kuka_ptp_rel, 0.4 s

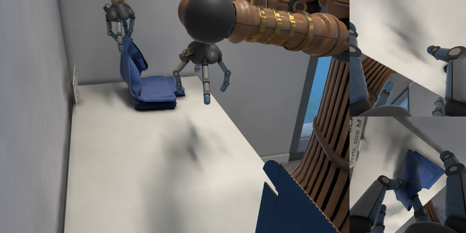R joints 33 93 -85 51 91 -101 -167, 859 -371 277, -10 -1 -100, -99 -9 10, 0, tips 0 -17 176, 115 0 177, 1 3 179, -116 0 177. L joints 34 103 -92 129 -82 81 103, 481 42 239, 0 0 -100, 99 15 0, 140, tips 0 80 179, 146 0 157, 0 -79 179, -144 0 159. Torso joints 294. Base. Camera 482 1159 740, 7 -87 -49, -100 -9 1

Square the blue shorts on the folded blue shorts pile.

R: PTP_REL {A1 2.30, A2 -1.15, A3 -0.61, A4 2.83, A5 0.54, A6 -2.62, A7 0.69}
R: GRIP(0.0)
L: PTP_REL {A1 0.01, A2 0.02, A3 0.05, A4 -0.03, A5 0.05, A6 0.03, A7 -0.03}
L: GRIP(139.7)
